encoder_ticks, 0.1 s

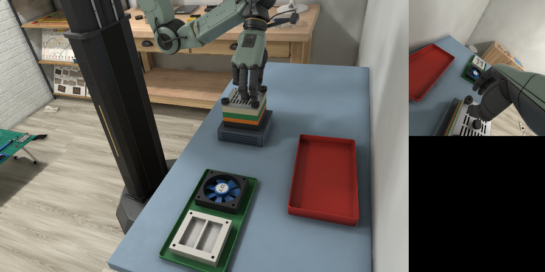R joints -4 15 105 -41 -113 71, 561 -93 184, 0 0 -100, 6 -100 0, 39, tips 19 27 148, 30 85 150, 8 85 150, -13 48 79. Torso joints 770. Camera 876 -818 623, -46 66 -60, 86 50 -12
2007,2214,3237,1584,763,2860,39,19,27,148,30,85,150,8,85,150,-13,48,79,770

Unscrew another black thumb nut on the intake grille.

2011,2205,3208,1594,793,2891,39,19,27,148,30,84,150,8,86,150,-13,48,80,770
